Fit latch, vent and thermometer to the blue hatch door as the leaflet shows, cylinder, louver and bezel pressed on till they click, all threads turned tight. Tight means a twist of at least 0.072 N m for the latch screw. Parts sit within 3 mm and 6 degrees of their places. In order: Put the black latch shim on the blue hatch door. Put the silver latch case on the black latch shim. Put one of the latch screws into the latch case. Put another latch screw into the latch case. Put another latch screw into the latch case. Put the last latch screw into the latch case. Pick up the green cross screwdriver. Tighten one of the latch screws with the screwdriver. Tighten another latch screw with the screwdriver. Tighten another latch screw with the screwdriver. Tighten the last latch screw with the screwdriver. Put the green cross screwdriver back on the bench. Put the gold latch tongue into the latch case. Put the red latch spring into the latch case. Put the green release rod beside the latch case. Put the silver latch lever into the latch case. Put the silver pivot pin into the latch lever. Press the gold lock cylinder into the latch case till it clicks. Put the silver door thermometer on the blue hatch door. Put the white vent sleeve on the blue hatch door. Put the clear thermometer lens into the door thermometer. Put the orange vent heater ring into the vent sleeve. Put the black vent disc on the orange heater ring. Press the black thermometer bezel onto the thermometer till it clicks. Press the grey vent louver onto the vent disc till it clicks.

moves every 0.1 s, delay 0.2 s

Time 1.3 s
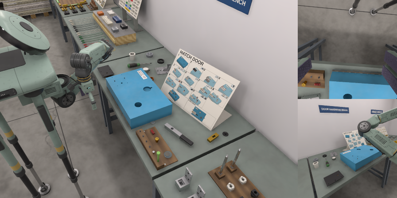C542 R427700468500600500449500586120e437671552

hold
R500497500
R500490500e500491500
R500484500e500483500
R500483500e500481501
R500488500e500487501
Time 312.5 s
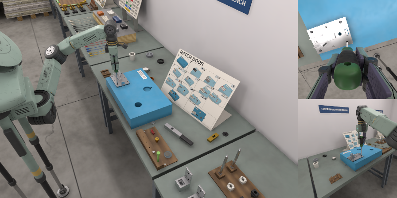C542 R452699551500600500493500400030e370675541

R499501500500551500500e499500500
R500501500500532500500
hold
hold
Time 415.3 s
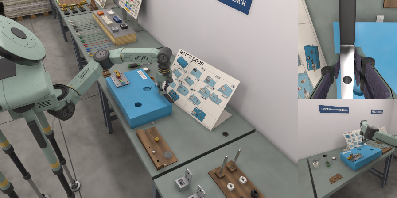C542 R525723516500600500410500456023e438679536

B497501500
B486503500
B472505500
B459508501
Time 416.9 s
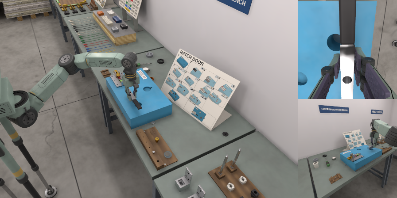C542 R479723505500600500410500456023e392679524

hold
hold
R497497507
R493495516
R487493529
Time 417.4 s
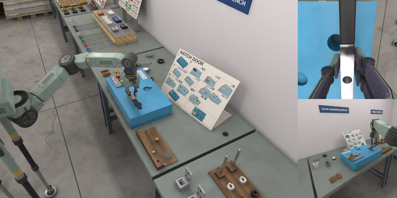C542 R479723505500600500410500456023e392679524

R483492539
R481490545
R479490548
R479490548500499500500
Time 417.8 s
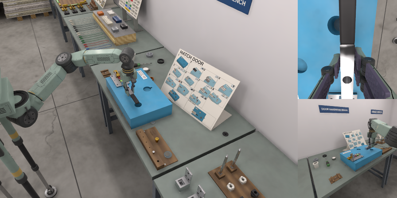C542 R473720519500600500410500456023e384679530

R479490549
R479490548
R481491545
R485496537
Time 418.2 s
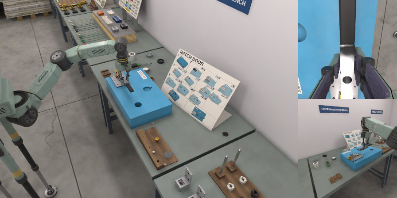C542 R464716541500600500410500455023e376679534

R489503526
R493508514
R497508505
R500505501
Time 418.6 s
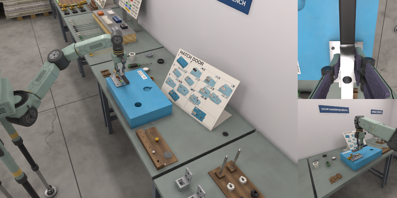C542 R458716555500600500411500455023e373680536

hold
hold
hold
hold
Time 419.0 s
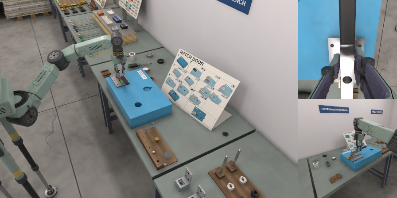C542 R458718556500600500411500455023e373681536

hold
R500498499
hold
R500498500
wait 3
R501500500
R502502501500501500500
R501503501
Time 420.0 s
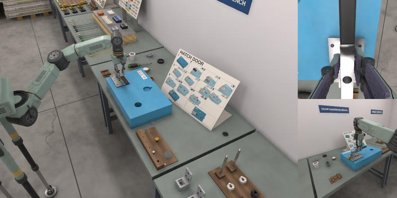C542 R458719556500600500411500455023e373681536

R500503500
R500503500
R500504500
R500499500500500500500
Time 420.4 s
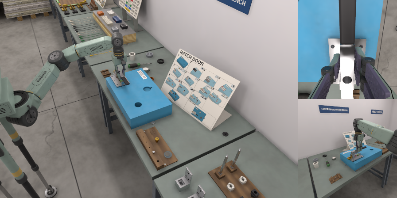C542 R458720556500600501410500456023e373681536

hold
hold
hold
hold
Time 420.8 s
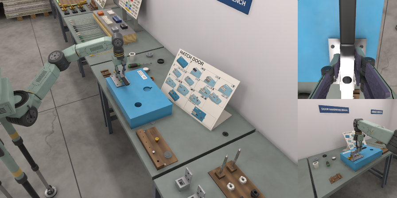C542 R458720556500600501410500456023e373681536

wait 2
R499499500
R499500500
hold
R500500501
hold
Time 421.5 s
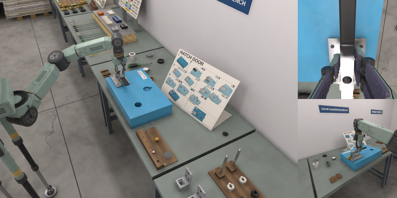C542 R458720556500600501410500456023e373681536

R501500501499500500500
hold
R501499500
R501498499
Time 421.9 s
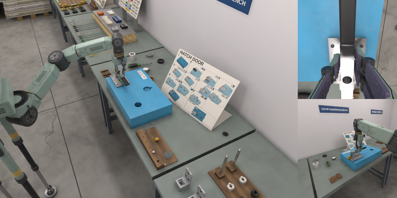C542 R459721557500600500410500456023e374682536

R500498498
hold
R499498499
R498498499
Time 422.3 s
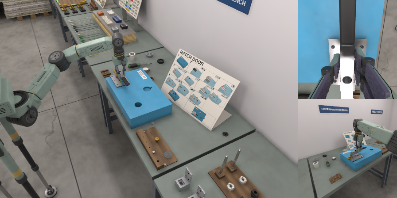C542 R459721556500600500410500456023e374682536

R498498500
R499498501
R500498501
hold
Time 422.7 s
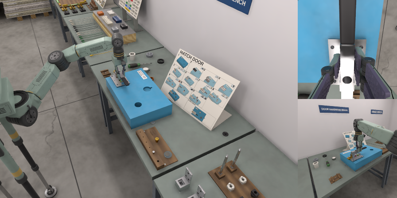C542 R459721556500600500410500457023e373682536

hold
R500499500
R500501500
R500503500
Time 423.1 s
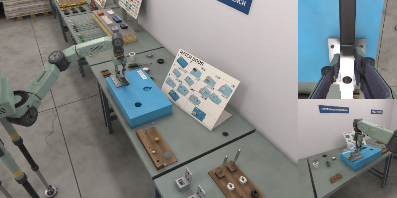C542 R459721557500600500410500456023e373682536

R500503500
R500503500
R500504500
R499504500
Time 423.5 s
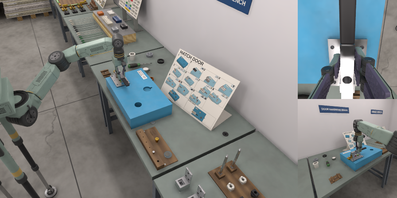C542 R459723557500600500410500456023e373683537

R499503500
R500503500
R500503499
R500503499
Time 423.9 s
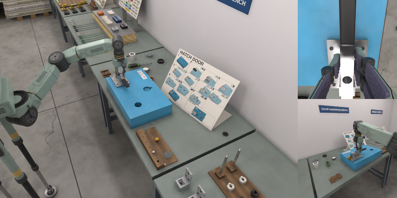C542 R459725557500600500410500456023e373683537

R500503500
R500503500
R500502500
hold
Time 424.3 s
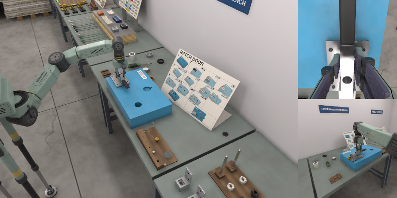C542 R459727557500600500410500456023e372684538

hold
R500499500
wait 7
R500500500500500500511
hold
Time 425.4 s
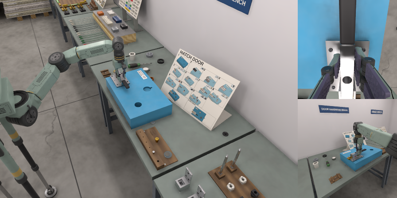C542 R459727557500600500410500456023e372685538

hold
hold
R500498500
R500491500
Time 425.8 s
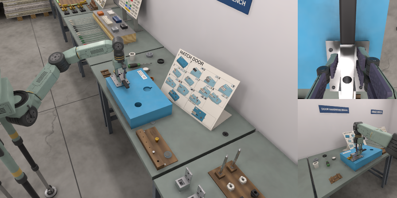C542 R459727557500600500410500456034e372685538

R500481499500500500493
R501469495
R504466488
R512480470
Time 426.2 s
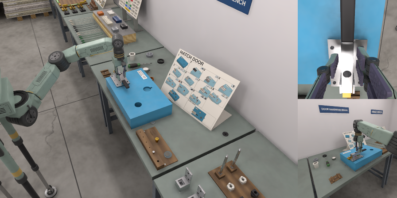C542 R459721556500600500410500456031e373682537

R519500454501499500500
R522510448
R521511448500500500500
R521512448
